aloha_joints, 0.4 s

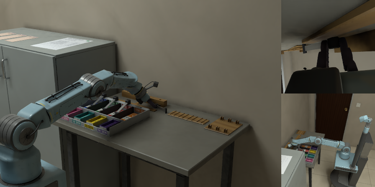R joints -3 76 16 33 -77 63 -124, 873 -2 19, 50 -46 -73, 66 75 -3, 20. Torso joints 445. Base. Camera -616 -1133 724, 73 60 -32, 63 -78 -1
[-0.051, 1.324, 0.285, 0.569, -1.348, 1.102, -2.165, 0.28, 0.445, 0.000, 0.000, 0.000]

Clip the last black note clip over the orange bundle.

[-0.044, 1.266, 0.302, 0.550, -1.305, 1.168, -2.255, 0.00, 0.445, 0.000, 0.000, 0.000]
